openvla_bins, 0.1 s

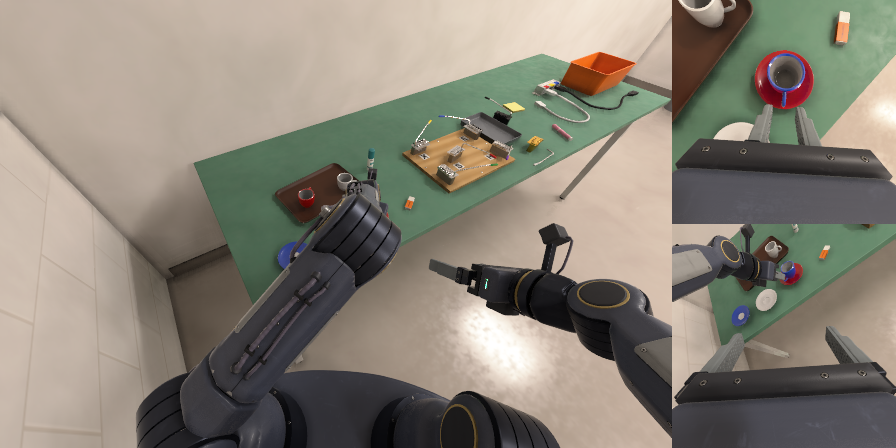R 237 83 523, -33 -11 94, 93 12 34, 110. L 104 -24 869, 18 20 96, 93 28 -23, 30. Camera 741, 0 -64 -77

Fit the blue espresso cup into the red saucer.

128 128 128 128 128 128 255 126 122 111 126 128 128 117
